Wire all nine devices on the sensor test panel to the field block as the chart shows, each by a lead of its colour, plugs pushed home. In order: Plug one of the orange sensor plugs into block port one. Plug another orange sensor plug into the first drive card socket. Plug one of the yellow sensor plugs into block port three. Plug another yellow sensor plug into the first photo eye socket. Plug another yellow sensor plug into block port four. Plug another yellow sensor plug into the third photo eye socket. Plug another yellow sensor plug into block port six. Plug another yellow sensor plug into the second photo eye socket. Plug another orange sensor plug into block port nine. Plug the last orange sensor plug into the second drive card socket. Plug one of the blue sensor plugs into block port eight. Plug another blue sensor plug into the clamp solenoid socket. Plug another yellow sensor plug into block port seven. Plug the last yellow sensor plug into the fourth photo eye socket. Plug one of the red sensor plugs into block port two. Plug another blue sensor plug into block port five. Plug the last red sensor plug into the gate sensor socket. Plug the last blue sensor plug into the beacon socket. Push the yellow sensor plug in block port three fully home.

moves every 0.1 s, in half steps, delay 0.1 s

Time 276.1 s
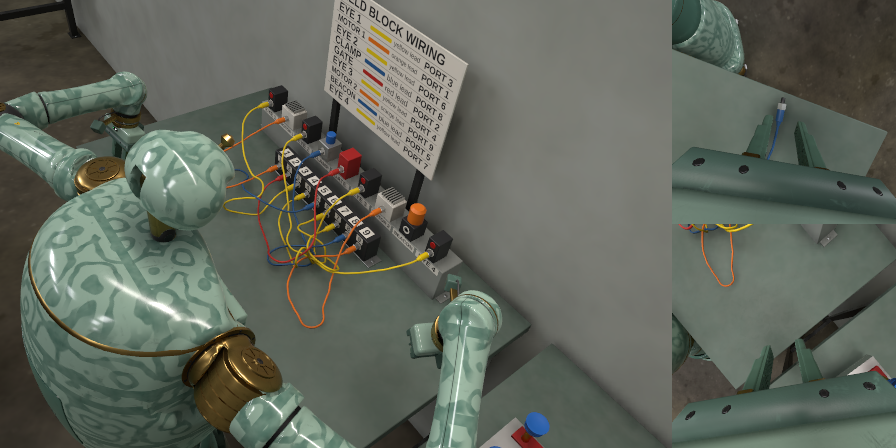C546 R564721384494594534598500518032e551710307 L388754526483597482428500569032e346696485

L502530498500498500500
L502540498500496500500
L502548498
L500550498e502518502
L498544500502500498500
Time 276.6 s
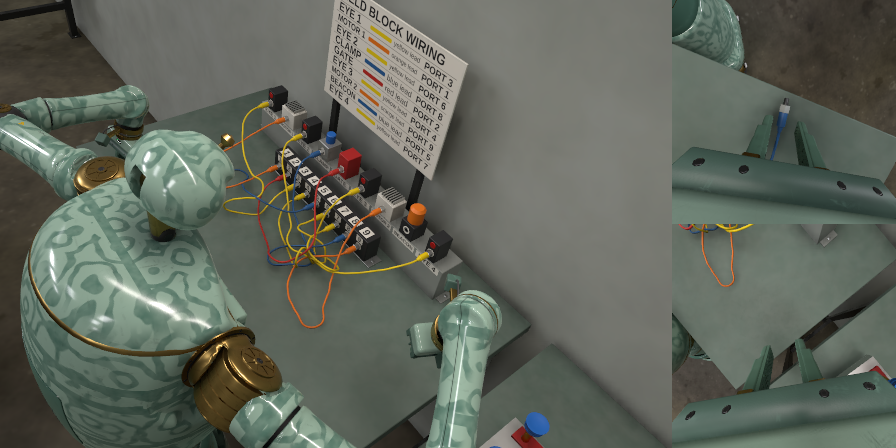C546 R564721384494594534598500518032e551710307 L389765526483597481426500567032e347698486

L500534500
L500522500
L500514500
hold
hold
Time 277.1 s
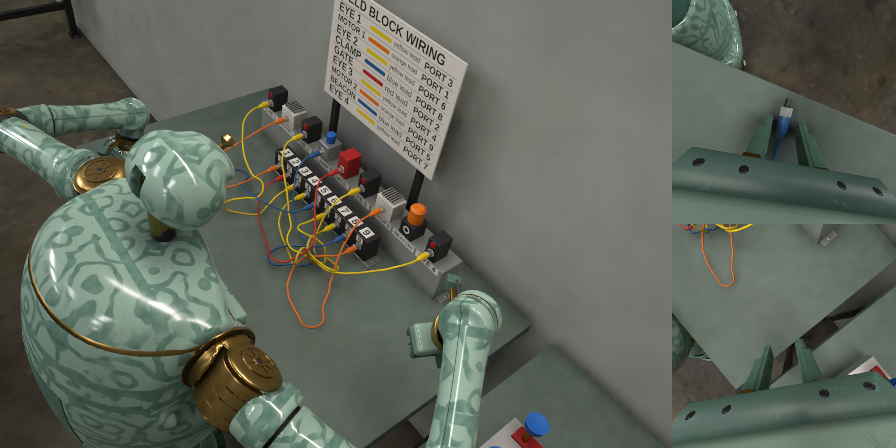C546 R563721384494594534598500518032e551710307 L389772526484597482426500567032e348701486

L502502500
L504502502500500500468
hold
hold
hold
L502496500500498500500
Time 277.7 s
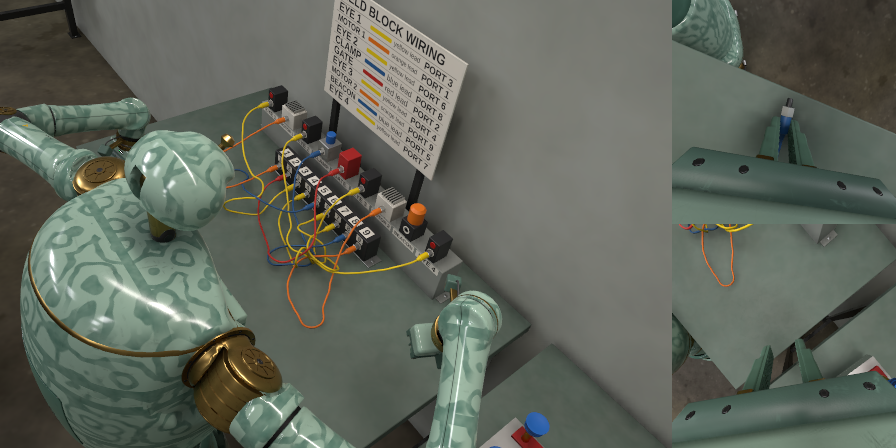C546 R564721383494594534598500518032e551710307 L389772526484597482426500567013e348701487

L512472484500486500500
L530446464500470500500
L556442448500442500500e496480496
L578454442500420500500e506484508
L590470446500408500500e512484516
